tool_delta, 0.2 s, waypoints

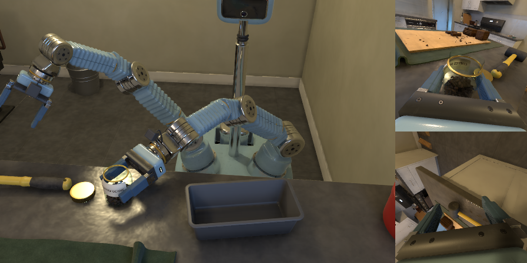R -521 577 867, -54 73 -42, 74 65 16, 94. L -199 626 627, -71 21 -67, -69 0 73, 73. Camera 1585, 0 59 81, 100 0 0

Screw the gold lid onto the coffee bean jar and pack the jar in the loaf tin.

R498502499 L502499497500499500485
